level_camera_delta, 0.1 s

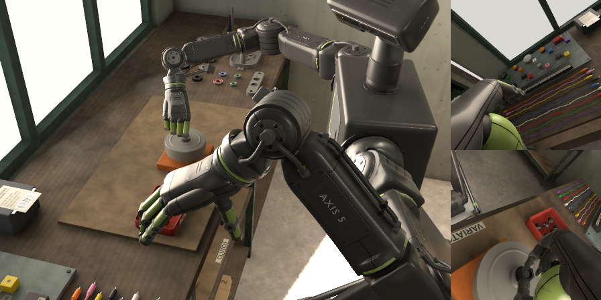R -110 870 1249, 1 100 1, 13 1 -99, 6, tips 18 31 106, 18 61 108, 6 44 71, -10 40 63, -21 40 57. L -38 519 518, 0 100 0, 99 0 -12, 96, tips 15 12 123, 21 -106 124, 4 -106 125, -13 -107 122, -28 -104 102. Base. Camera 976, 1 59 81, 100 -1 0

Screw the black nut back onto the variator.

R501500502500553501494t501509496i502489494m500500498r500500498l500501499 L501500501 B500500500
